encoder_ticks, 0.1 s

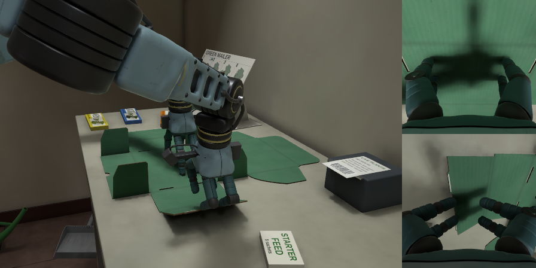R joints 60 61 -88 103 77 -63 -48, 423 -244 38, 0 16 -99, 0 99 16, 33, tips 19 -26 110, 19 23 109, -19 23 109, -19 -26 110. L joints 62 15 -92 77 -115 75 -24, 453 19 14, 1 -1 -100, 1 -100 1, 112, tips 19 66 131, 19 -69 130, -19 -69 129, -19 66 131. Torso joints 743. Base. Camera 193 -816 391, 33 88 -33, 94 -35 1
2727,2737,1043,3215,2918,1331,1507,33,19,-26,110,19,23,109,-19,23,109,-19,-26,110,2752,2215,1000,2921,739,2898,1779,112,19,66,131,19,-69,130,-19,-69,129,-19,66,131,743,0,0,2048

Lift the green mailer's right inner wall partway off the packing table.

2753,2708,1050,3245,2921,1294,1556,16,19,-20,108,19,23,109,-19,23,109,-19,-19,106,2746,2202,995,2900,737,2895,1775,103,19,66,130,19,-61,133,-19,-61,132,-19,67,131,742,0,0,2048
